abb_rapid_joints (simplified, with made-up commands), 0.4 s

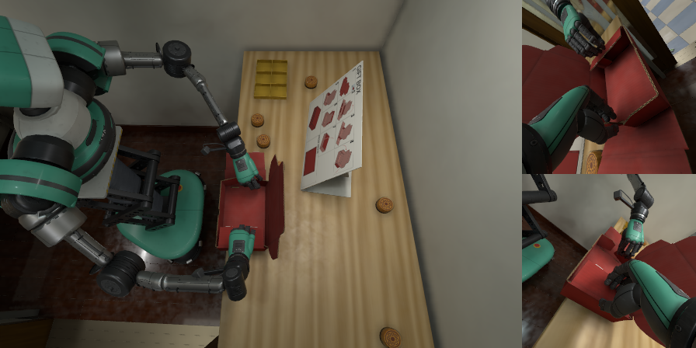R joints 44 36 -12 71 83 -101 -81, 523 -286 864, 1 14 -99, 2 99 14, 28, tips 15 26 124, 21 69 125, 4 69 125, -12 69 121, -28 71 109. L joints 79 24 -89 83 74 -39 -22, 554 -63 831, 26 -1 -97, -21 97 -7, 9, tips 15 -26 124, 21 -50 125, 4 -52 125, -13 -65 122, -29 -50 108. Torso joints 240. Base. Camera 622 -431 1758, -3 40 -92, 100 -1 -3
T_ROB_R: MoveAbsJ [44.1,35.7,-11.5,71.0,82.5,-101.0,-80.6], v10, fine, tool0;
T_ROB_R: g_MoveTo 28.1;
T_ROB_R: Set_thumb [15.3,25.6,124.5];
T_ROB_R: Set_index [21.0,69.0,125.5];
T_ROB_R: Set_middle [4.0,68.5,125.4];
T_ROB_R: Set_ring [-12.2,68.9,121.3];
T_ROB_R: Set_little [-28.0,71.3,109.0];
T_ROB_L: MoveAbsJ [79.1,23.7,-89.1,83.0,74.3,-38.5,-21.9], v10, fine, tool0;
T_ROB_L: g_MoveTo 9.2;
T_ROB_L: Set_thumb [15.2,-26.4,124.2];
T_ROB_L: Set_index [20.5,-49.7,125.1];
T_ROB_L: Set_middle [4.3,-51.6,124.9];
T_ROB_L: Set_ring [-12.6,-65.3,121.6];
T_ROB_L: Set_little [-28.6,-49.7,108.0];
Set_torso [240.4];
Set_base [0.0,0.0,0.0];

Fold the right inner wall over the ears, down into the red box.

T_ROB_R: MoveAbsJ [44.4,35.5,-11.8,70.4,82.3,-100.9,-80.8], v10, fine, tool0;
T_ROB_R: g_MoveTo 29.8;
T_ROB_R: Set_thumb [15.5,25.4,124.5];
T_ROB_R: Set_index [21.0,70.8,126.4];
T_ROB_R: Set_middle [4.0,68.6,125.5];
T_ROB_R: Set_ring [-12.2,68.8,121.4];
T_ROB_R: Set_little [-28.0,71.2,109.0];
T_ROB_L: MoveAbsJ [78.3,23.4,-89.2,81.9,75.7,-38.4,-23.3], v20, fine, tool0;
T_ROB_L: g_MoveTo 0.0;
T_ROB_L: Set_thumb [19.4,-64.7,109.2];
T_ROB_L: Set_index [18.8,-29.9,115.0];
T_ROB_L: Set_middle [4.9,-40.5,118.6];
T_ROB_L: Set_ring [-12.6,-60.0,120.1];
T_ROB_L: Set_little [-27.3,-48.3,109.0];
Set_base [-0.2,0.1,0.0];
